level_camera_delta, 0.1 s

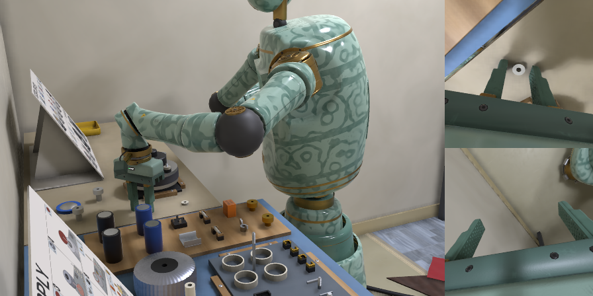R 232 576 1899, 2 100 1, 0 1 -100, 110. L -206 496 1035, 0 100 0, -88 0 47, 34. Base. Camera 1328, -1 32 95, 100 3 0

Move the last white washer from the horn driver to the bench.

R500500500 L501489500500500500500 B500500500
